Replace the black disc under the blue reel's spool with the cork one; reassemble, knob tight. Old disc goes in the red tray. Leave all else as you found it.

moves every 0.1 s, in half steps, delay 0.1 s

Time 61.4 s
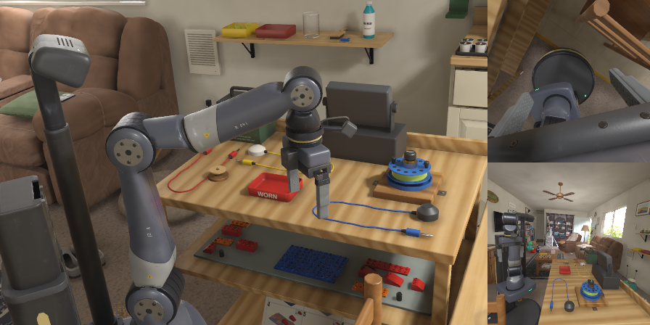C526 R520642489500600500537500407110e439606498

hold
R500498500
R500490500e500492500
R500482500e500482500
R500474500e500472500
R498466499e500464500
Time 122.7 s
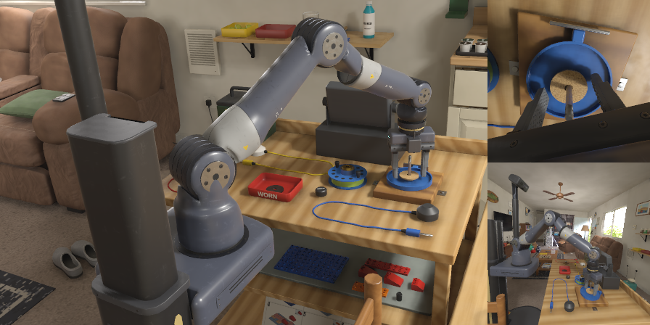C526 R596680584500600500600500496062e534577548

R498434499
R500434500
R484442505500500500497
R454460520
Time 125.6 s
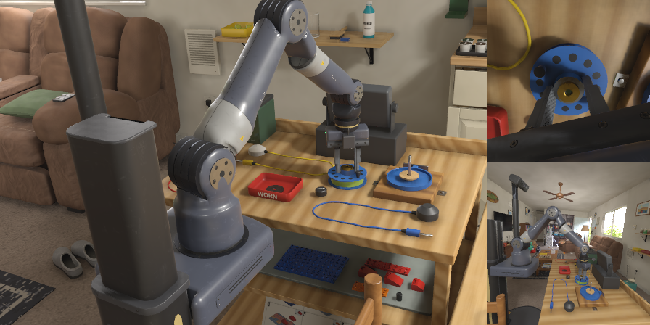C526 R557683602500600500600500496039e515566558

R498500499500500500490
R498496499500500500490
R498480499
R501458498
R506434496500496500500
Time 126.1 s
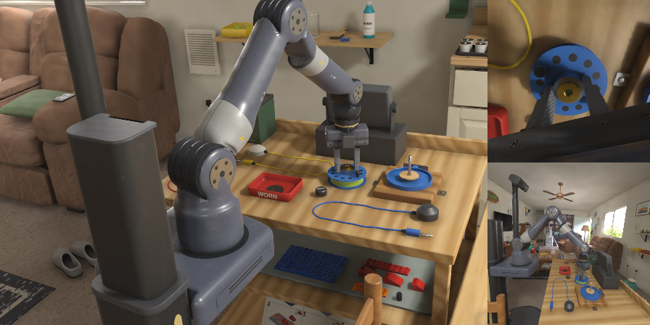C526 R557682602500600500600500496039e514566558

R513416493500490500500
R533414483500488500500
R554424473500488500500
R571446466500488500500
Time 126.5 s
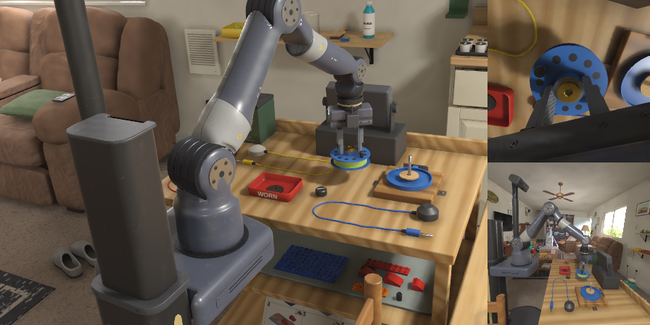C526 R561666601500600500600500502039e511559552

R582460461500486500500
R586472458500486500500
R586476458501488498500
R583482459501488498500
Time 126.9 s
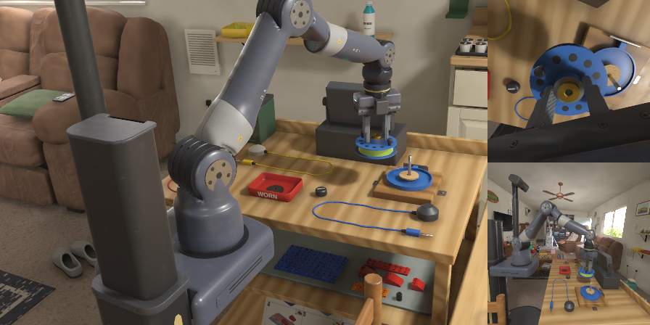C526 R578657593499600500599501512039e518561547

R574488463500490500500
R554500473500492500500
R534508481500494500500
R516508490
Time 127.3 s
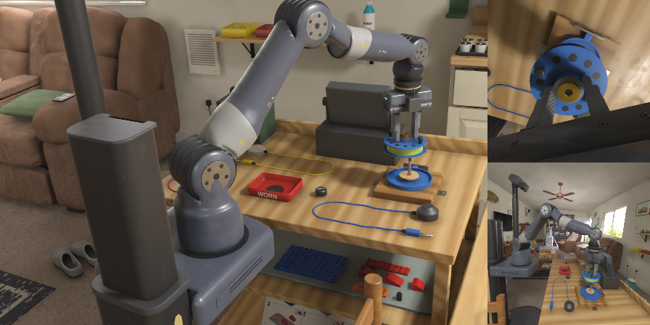C526 R594655585499600500598501519039e526566544

hold
hold
hold
R497502501
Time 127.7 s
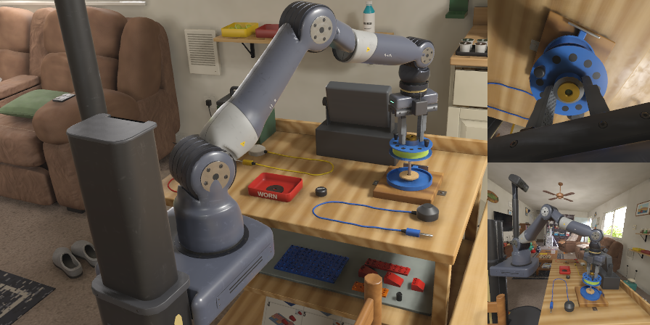C526 R596656584499600500598501521039e528568544

R497508501
R498512499
R499512497
R499512497
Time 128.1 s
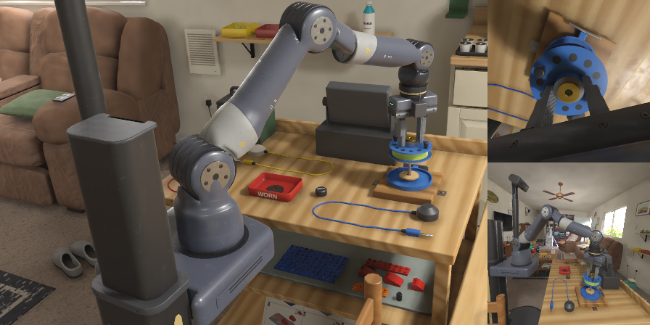C526 R596658584499600500598501521039e528569544

R496516498
R496524498
R498532499
R498538499
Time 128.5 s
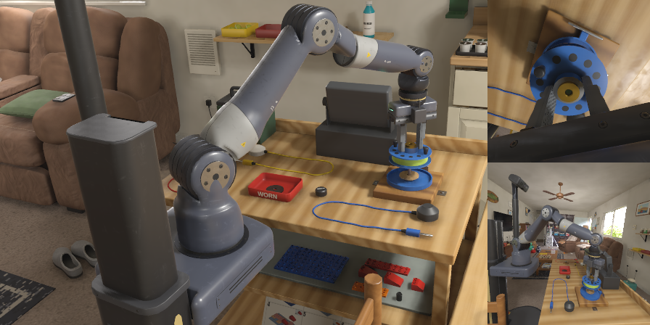C526 R596663584499600500598501521039e529570545

R498540499
R498534499
R498524499
R496514498
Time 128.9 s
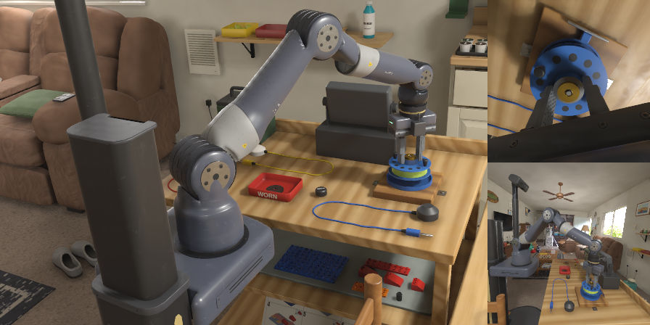C526 R596671584499600500598501521039e531573546

hold
hold
R498502499500500500515
hold
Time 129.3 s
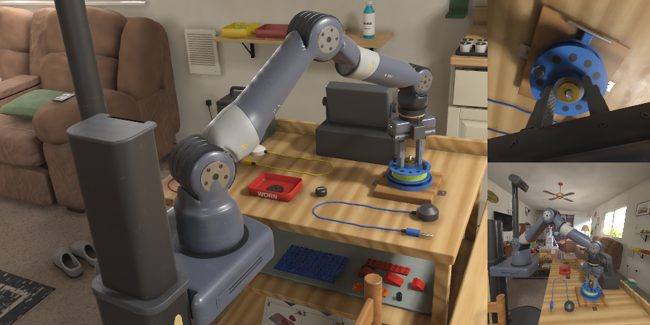C526 R596673584500600500598500521039e532574547

hold
hold
R499490497
R499476497
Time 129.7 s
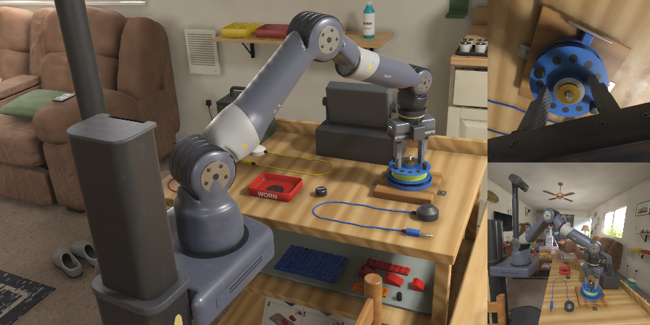C526 R596673584500600500598500521054e532574547

R498460499
R498450499
R485446499500490500496
R462448499500472500500
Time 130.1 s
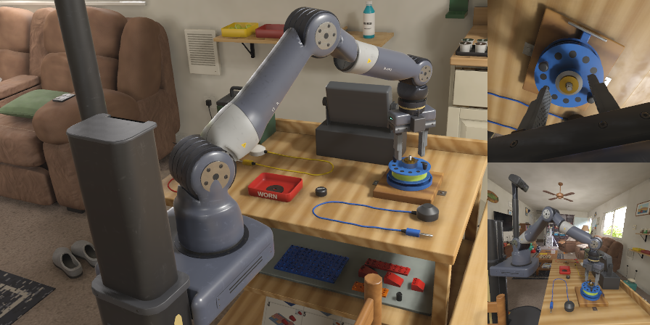C526 R596666584500600500598500521054e530571545

R436468497500460500500
R416500498500454500500
R407526498500452500500
R407536498500452500500
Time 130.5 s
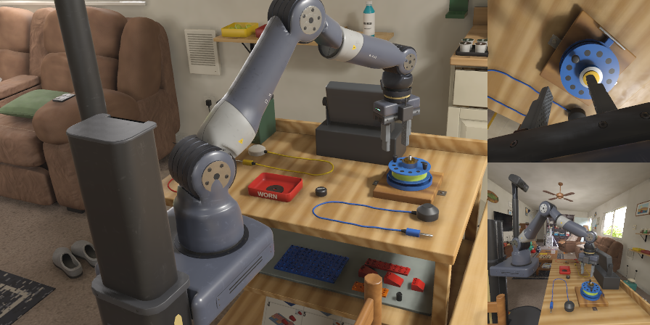C526 R583660584500600500589500546050e521562544

R405540497500450500500
R407540498500452500500
R409538499500454500500
R407538498500452500500
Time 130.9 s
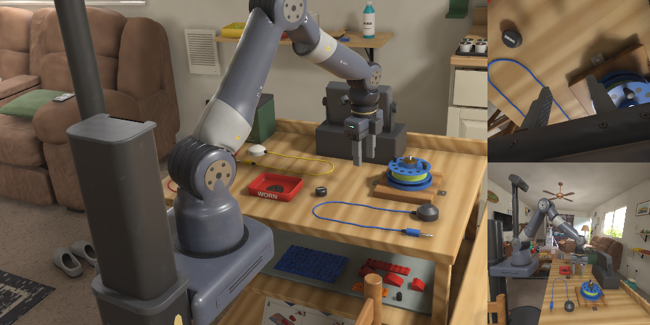C526 R563669584500600500566500575050e512556544

R410536497499452502500
R416534498501456503500
R431528499502464501500
R449520499500474500500
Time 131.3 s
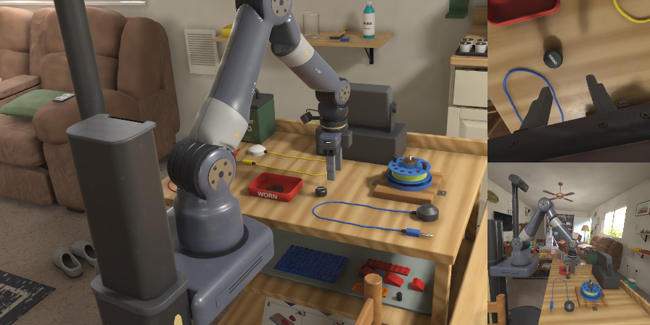C526 R544677584500600500537500593050e506553546

R470512498500484500500
R487504498
hold
hold
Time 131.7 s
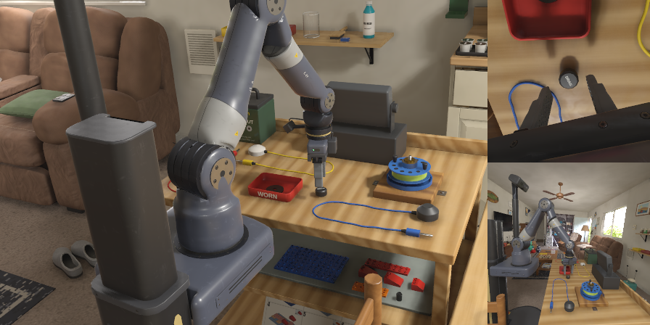C526 R537680584500600500523500597050e503553548

hold
hold
R501500498
hold
R501500498
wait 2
R501520498
R500540496
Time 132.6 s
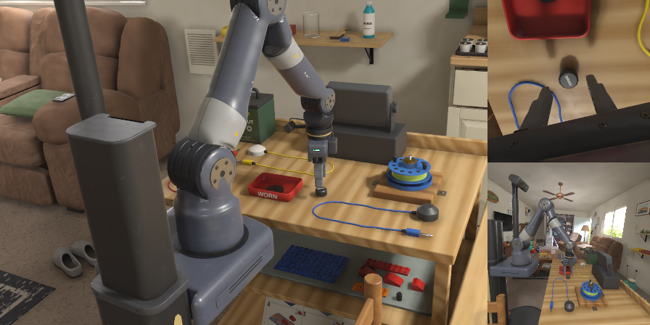C526 R537680584500600500524500597050e504553548

R500544496
R499536497
R500520500
hold
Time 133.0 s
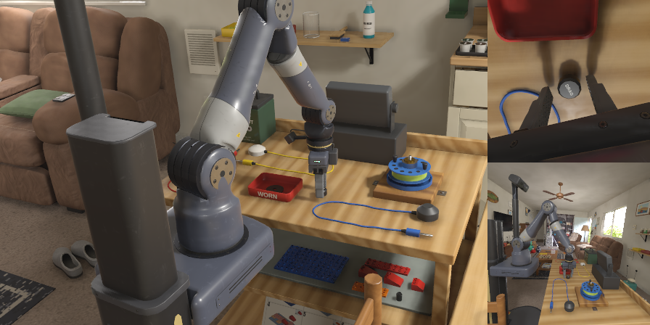C526 R537689584500600500524500597050e508558552

hold
R499498497500500500460
R499498497500500500460
R501498498500500500460
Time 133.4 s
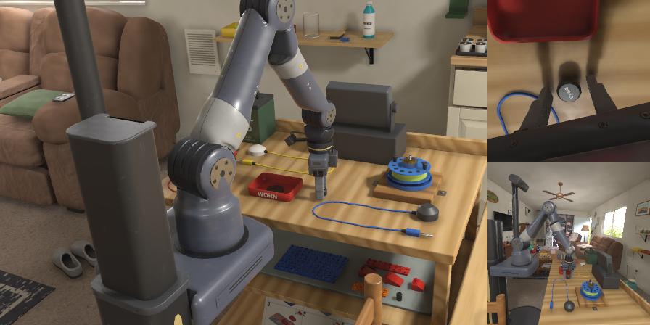C526 R537690584500600500524500597048e508558553

R500500500500500500461
hold
hold
R499496497
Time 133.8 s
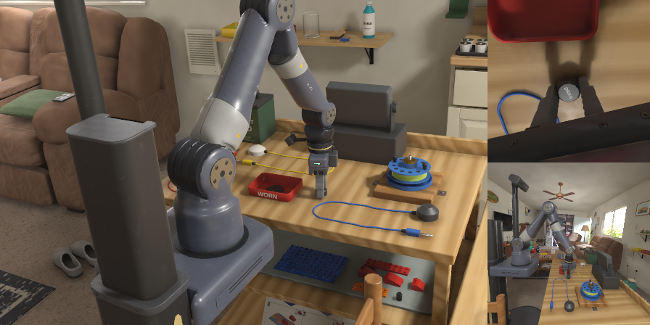C526 R537690584500600500524500597030e508558553

R499480497
R503460499500498500500
R518442500500490500500
R536430500500484500500
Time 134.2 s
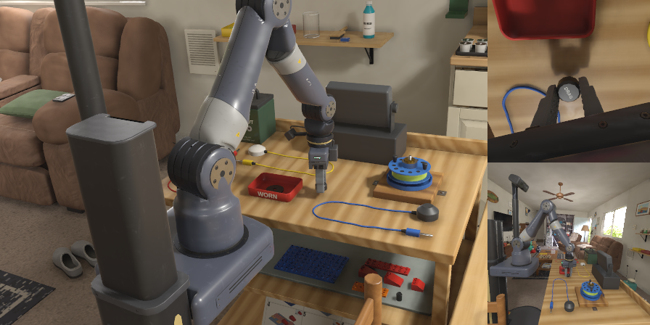C526 R538684584500600500522500598030e506556551

R561438499500478500500
R583450499500476500500
R595462498500476500500
R597470499500476500500
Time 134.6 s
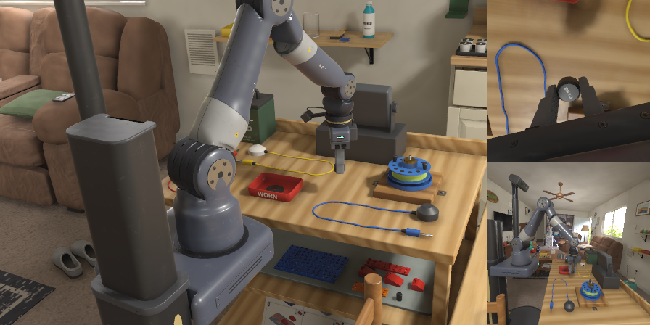C526 R552672584500600500506500600030e507553545

R597472499500476500500
R596472501501476498500
R597472499501476498500
R597472499500476500500
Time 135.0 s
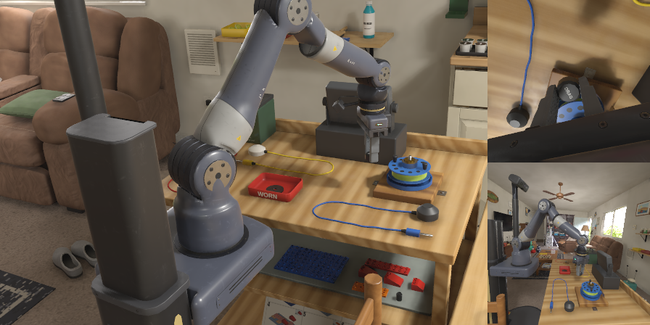C526 R573665584500600500488500599030e516558544

R594476500500478500500
R582484501501480498500
R561496499501484498500
R538508499501490498500
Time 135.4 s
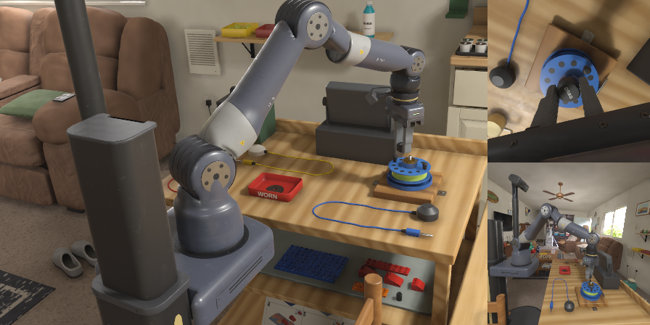C526 R593661584500600500472500596030e526566544

R516508499
R504502497500498500500
hold
R498498499
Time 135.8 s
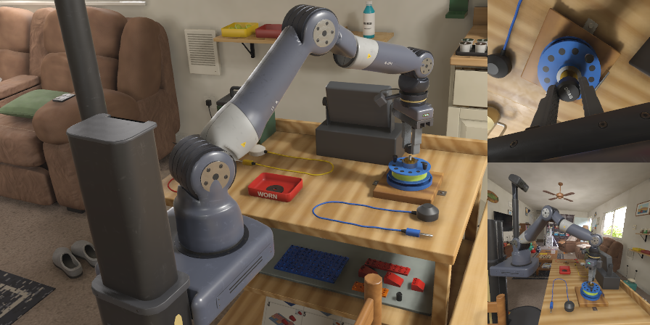C526 R596663584500600500469500595030e529570545

R497500501
R497506501
R496512498
R496516498
R498514499
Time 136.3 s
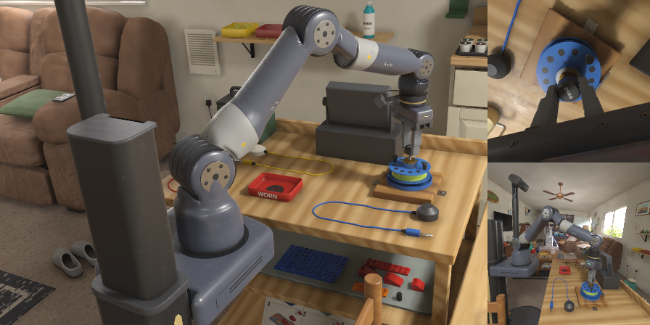C526 R596664584500600500469500595030e530571545

R498512499
R499510497500508500500
R498506499500546500500
R498506499500588500500
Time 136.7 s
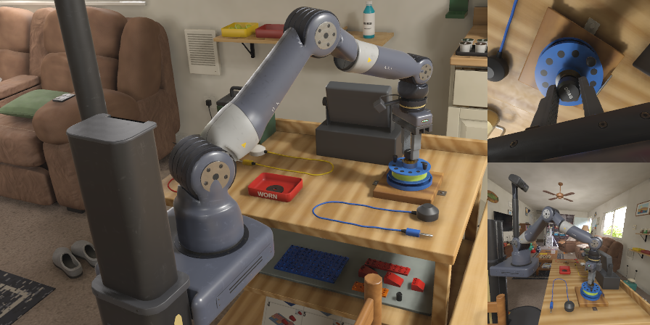C526 R596667584500600500471500596030e530571546

R498506499500608500500
R498506499500612500500
R498506499500614500500
R498504499500612500500
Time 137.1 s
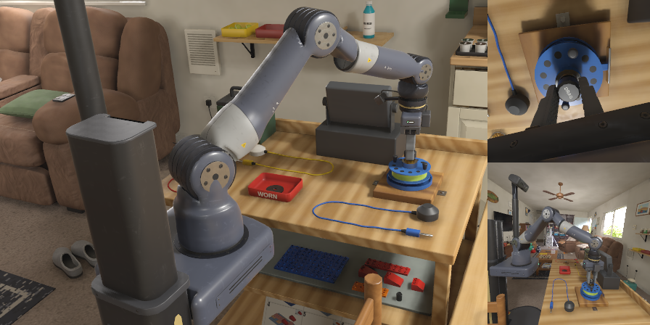C526 R596667584500600500542500591030e530572546

R498504499500614500500
R498504499500612500500
R498504499500614500500
R498504499500614500500
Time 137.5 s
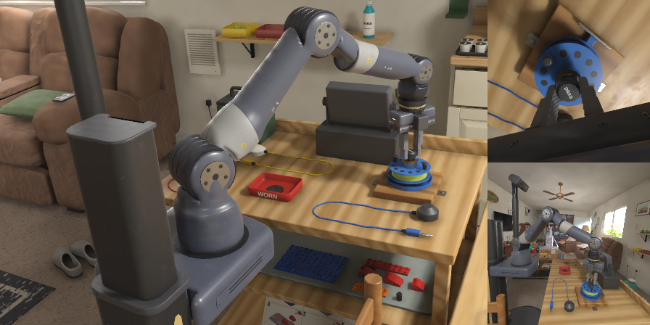C526 R596667584500600500595500531030e530571546

R498504499500614500500
R498504499500614500500
R498504499500616500500
R498504499500614500500
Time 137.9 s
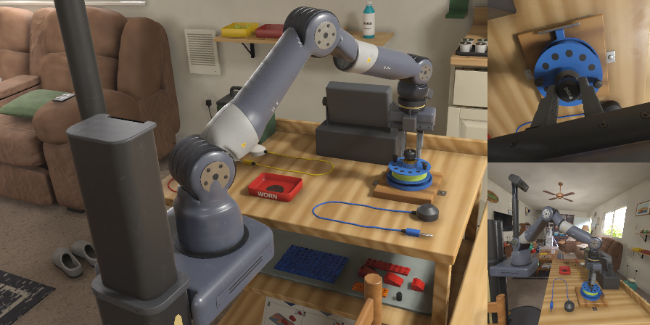C526 R596667584500600500587500450030e530571546

R498504499500614500500
R498504499500614500500
R498504499500614500500
R498504499502614501500
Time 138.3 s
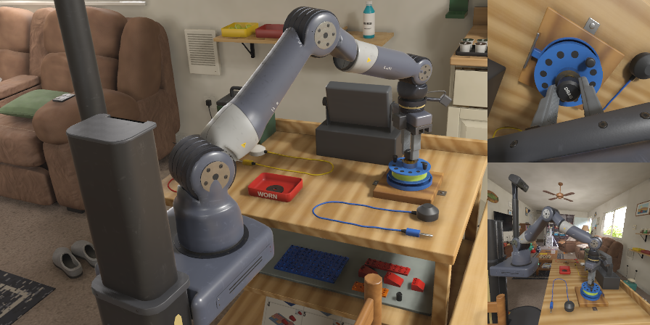C526 R596667584500600500520500402030e530571546

R498504499502612501500
R498504499499614502500
R498504499500614500500
R498504499500612500500
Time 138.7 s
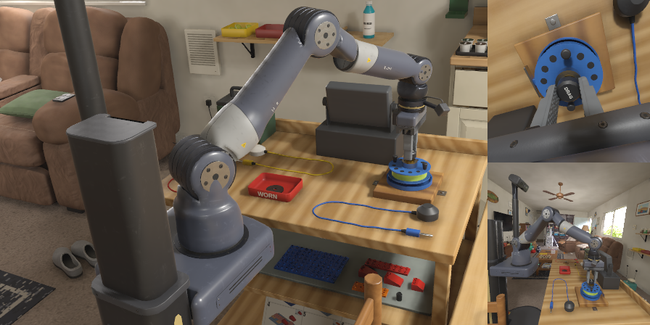C526 R596667584500600500440500420030e530571546

R498504499502614501500
R498504499500614500500
R498504499500614500500
R498504499500612500500
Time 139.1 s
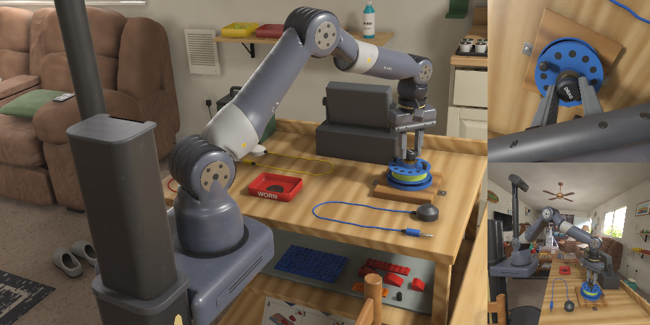C526 R596667584500600500400500491030e530571546

R498504499500616500500
R498504499500608500512
R498504499500566500500
hold
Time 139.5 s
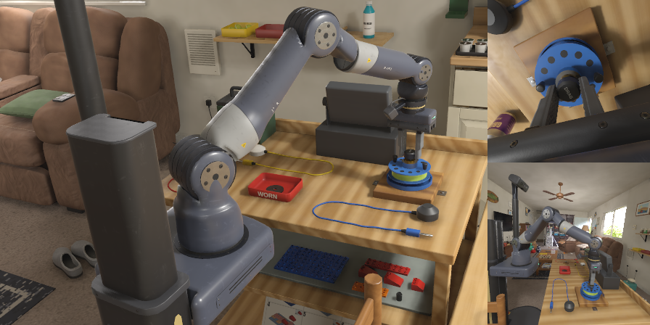C526 R596667584500600500425500566035e530572546

R499496497500504500500
R499496497500492500500
R498498499500454500500
R498498499502412501500
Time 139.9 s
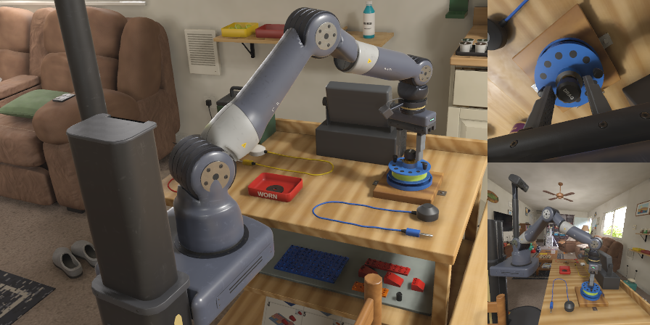C526 R596667584500600500431500572042e530572546

R498498499502392501500
R499498497501388498500
R498500499501388498500
R498498499500388500500
